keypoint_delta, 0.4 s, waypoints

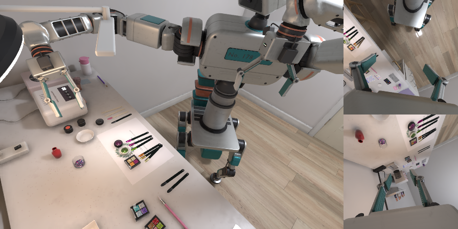R -295 403 443, 51 62 -60, 84 -19 51, 61. L 325 298 485, 0 100 0, 100 0 -6, 144. Camera 633, 7 66 74, 99 -11 0

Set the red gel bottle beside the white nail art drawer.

R528583502433442457444441402 L500500500
